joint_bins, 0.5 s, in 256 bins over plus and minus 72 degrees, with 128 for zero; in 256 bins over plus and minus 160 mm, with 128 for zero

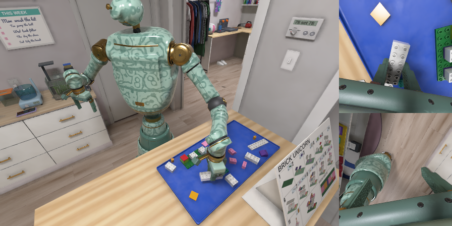R joints -8 47 5 145 161 165 145, 241 -336 148, -3 0 -100, 0 -100 0, 110. L joints 17 41 0 89 85 -126 -22, 412 461 63, 1 1 -100, -91 -42 -1, 30. Torso joints 374. Base. Camera 826 426 686, -76 -27 -60, -32 95 -3

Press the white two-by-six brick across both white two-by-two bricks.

128 128 128 128 128 128 128 255 89 133 139 176 139 124 197 0 129 128 128 128
